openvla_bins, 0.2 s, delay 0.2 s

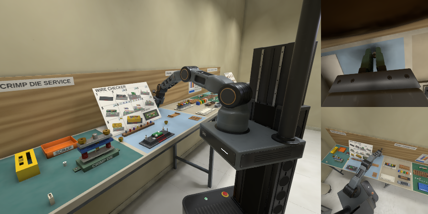R -40 -4 1295, -29 80 53, 69 -21 69, 11. Base. Camera 366, -3 -97 -26

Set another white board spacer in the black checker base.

138 121 95 129 151 134 22 128 128 128
